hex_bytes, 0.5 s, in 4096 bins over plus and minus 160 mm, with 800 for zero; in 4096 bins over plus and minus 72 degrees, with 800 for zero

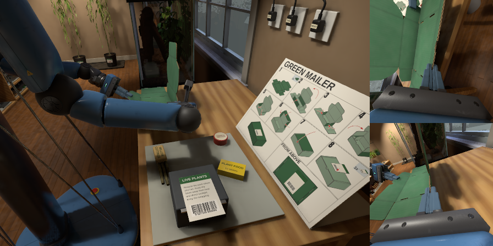R -38 378 680, -17 32 93, 98 10 14, 2. L -270 421 852, 85 49 -19, -53 81 -26, 3. Base. Camera 1239, -2 56 83, 100 3 0

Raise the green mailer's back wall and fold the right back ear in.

7FA8097FF7F381083CB3C7FC7FE803800800800FFF800800800
